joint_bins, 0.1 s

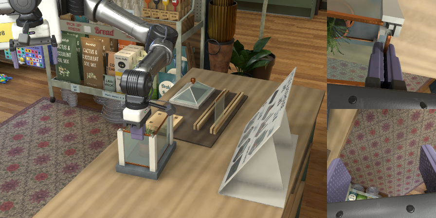R joints 102 8 -86 82 -79 97 -104, 516 50 390, 0 0 -100, 0 -100 0, 94. L joints 66 44 -71 81 73 -90 -92, 594 314 145, 0 0 -100, 81 -59 0, 2. Torso joints 597. Base. Camera 1707 65 840, -85 25 -47, 29 96 -1

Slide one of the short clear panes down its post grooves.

128 128 128 128 128 128 128 255 128 128 128 128 128 128 128 0 128 128 128 128
